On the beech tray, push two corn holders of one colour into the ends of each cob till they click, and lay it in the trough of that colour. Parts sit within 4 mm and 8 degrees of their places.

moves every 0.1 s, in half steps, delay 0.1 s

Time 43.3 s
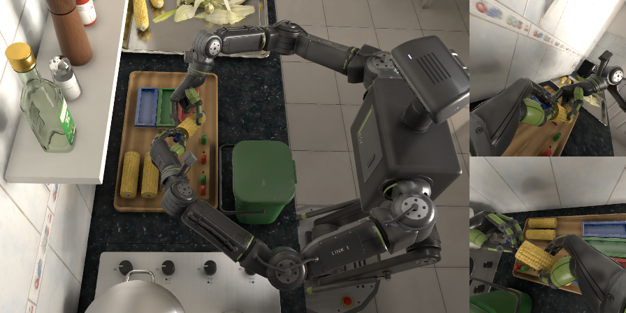C559 R486765437532560426412547500038t518526624i524579625m505579625r490543556l478542551e556750510 L478754417536542583588513455001t519460623i522449623m506440625r490457556l478458551e547753330

L504500499t500504500i501495501m500496500
Lt498509500i501489501m500492500r500501502l500501501
Lt496511500i501489502r501503503l501503503
Lt495512500i501491501m500497500r500502506l501502505
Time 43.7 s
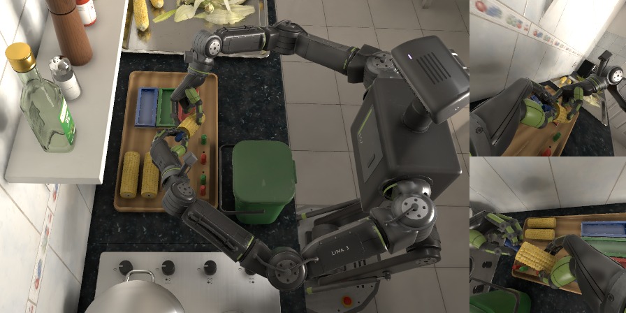C559 R486766438532560427412547500038t515526624i524579625m505579625r490543556l478542551e556750510 L478755417536542583589513455015t519467623i523441623m506434625r490458557l478459551e547753330

Lt496507500i500495501r500501504
L505498495505496503500t498501501i500497501r500500503l500500502
L506498490507492504500t500495501i500502501m500504500r500500505l500500504
L506498490507492502500t500495501
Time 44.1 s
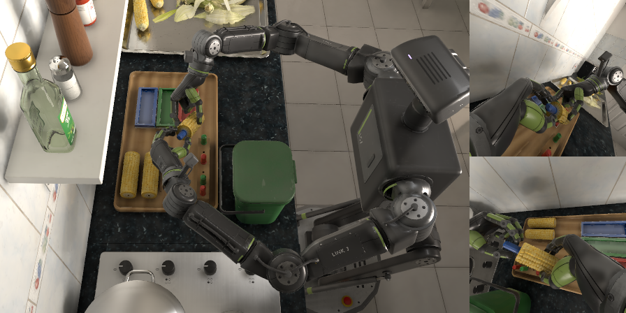C559 R486765438532560426412547500038t513526624i524579625m506580625r490543556l478542551e556750510 L478755416534541585589515457027t515475624i523433625m506433625r490460562l478461556e548754329

Lt500495500i500505500m500504500
Lt500495500i500505500m500505500
Lt500495500i500505500
Rt504529489i498483497 Lt500496500i500505500m500505500
